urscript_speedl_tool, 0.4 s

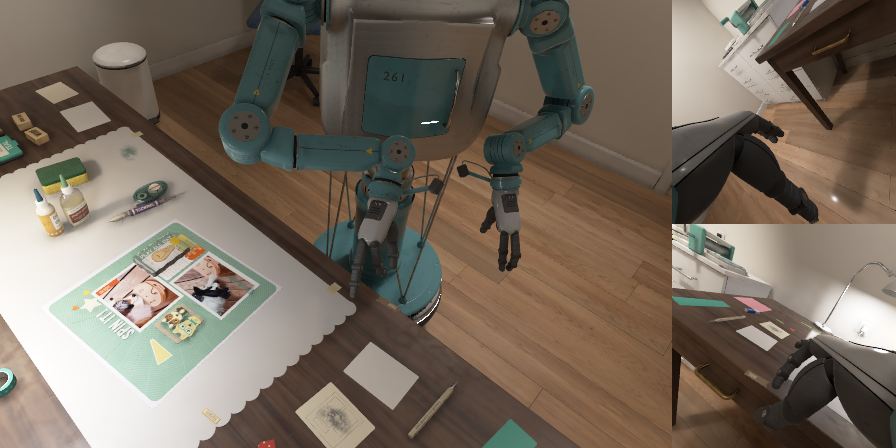R 113 709 606, 13 93 -34, -57 -21 -80, 74, tips 19 5 125, 21 45 120, 17 142 112. L 393 803 771, 0 100 0, -19 0 98, 96, tips 15 12 123, 21 -106 124, 4 -106 125. Camera 1498, 3 69 72, 100 -4 0

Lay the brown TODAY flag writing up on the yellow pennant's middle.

speedl(in_tool([-0.002, 0.004, 0.001, -0.05, 0.02, 0.03]), a=5) # right
rq_move(57) # right
set_thumb([0.000, 0.000, 0.000]) # right
set_index([0.000, 0.000, 0.000]) # right
set_middle([0.000, 0.000, 0.000]) # right
speedl(in_tool([0.000, 0.000, 0.000, 0.00, 0.00, 0.00]), a=5) # left
rq_move(0) # left
set_thumb([0.000, 0.000, 0.000]) # left
set_index([0.000, 0.000, 0.000]) # left
set_middle([0.000, 0.000, 0.000]) # left
